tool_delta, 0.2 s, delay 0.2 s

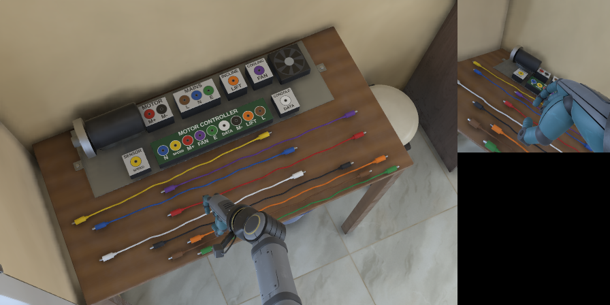R -52 1256 313, -30 95 -13, -40 0 91, 14, tips 14 20 91, 14 56 92, 6 36 62. Base. Camera 1424, -1 94 35, 100 1 0

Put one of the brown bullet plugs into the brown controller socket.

R522494604500516501496t500503500i500499500m499500500 B500500500
